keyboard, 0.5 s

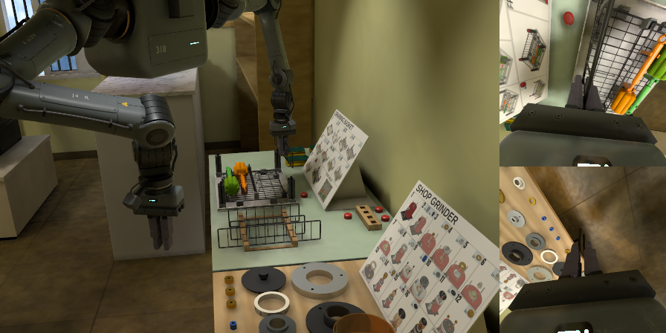R -206 491 912, -1 100 0, -98 -1 19, 12. L 104 589 1784, 1 100 0, -99 0 -15, 8. Base. Camera 742, -2 34 94, 100 4 0

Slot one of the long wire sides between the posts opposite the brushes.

L> d2 f19 w8 e2 x8
